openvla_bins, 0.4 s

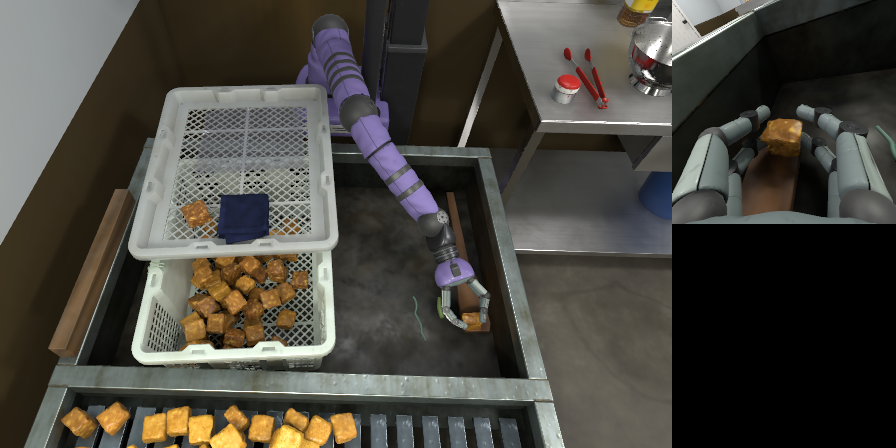R 322 228 1029, 32 93 -19, -94 34 9, 29, tips 18 -23 147, 18 22 146, -18 23 147, -18 -23 147. Camera 1687, 2 -58 -81

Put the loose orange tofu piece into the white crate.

127 114 117 128 128 128 59 128 128 128 128 128 128 128 128 128 128 128 128
